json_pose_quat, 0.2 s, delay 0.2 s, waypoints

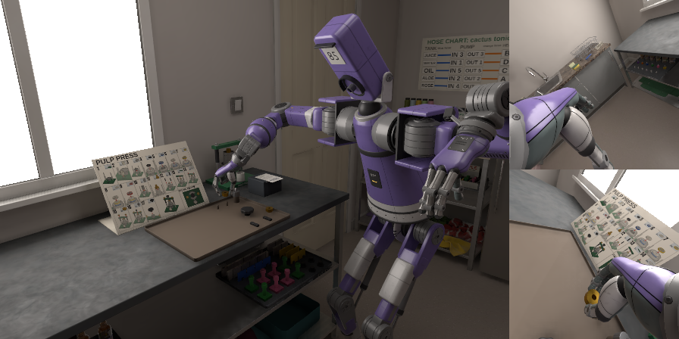R 435 -421 89, 0 0 -100, 81 -59 0, 23, tips 15 28 124, 24 66 125, 6 67 125, -10 42 56. L 329 452 321, 0 0 -100, -100 -9 0, 96, tips 15 12 123, 21 -106 124, 4 -106 125, -13 -107 122. Base. Camera 980 881 611, -44 -85 -29, -88 47 -3
{"right": {"position": [0.435, -0.421, 0.089], "rotation": [0.001, -0.891, -0.455, -0.001], "gripper": 0.023, "thumb": [0.015, 0.028, 0.124], "index": [0.024, 0.066, 0.125], "middle": [0.006, 0.067, 0.125], "ring": [-0.010, 0.042, 0.056]}, "left": {"position": [0.329, 0.452, 0.321], "rotation": [0.001, 0.737, -0.676, 0.000], "gripper": 0.096, "thumb": [0.015, 0.012, 0.123], "index": [0.021, -0.106, 0.124], "middle": [0.004, -0.106, 0.125], "ring": [-0.013, -0.107, 0.122]}, "base": [0.000, 0.000, 0.000]}

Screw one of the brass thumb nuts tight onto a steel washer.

{"right": {"position": [0.429, -0.430, 0.093], "rotation": [-0.003, -0.889, -0.457, 0.000], "gripper": 0.009, "thumb": [0.016, 0.042, 0.121], "index": [0.023, 0.058, 0.123], "middle": [0.006, 0.061, 0.123], "ring": [-0.010, 0.042, 0.057]}}
